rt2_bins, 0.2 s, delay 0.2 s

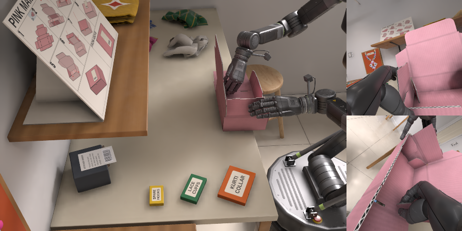R 482 -104 818, 35 -6 -93, 22 98 2, 0, tips 14 37 124, 21 50 123, 5 50 124, -12 50 121, -27 50 109. L 417 117 890, 69 -28 -67, -72 -30 -62, 96, tips 14 15 122, 21 -105 124, 4 -107 125, -13 -107 122, -28 -104 102. Base. Camera 784 1086 1750, -4 -75 -66, -100 7 -2

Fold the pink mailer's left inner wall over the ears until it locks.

0 128 128 128 128 128 128 254 128 128 128 128 128 128 128 128 128 128 128 128 128 128 128 128 128 128 128 128 128 26 128 127 128 127 133 130 128 128 128 128 128 128 128 128 128 128 128 128
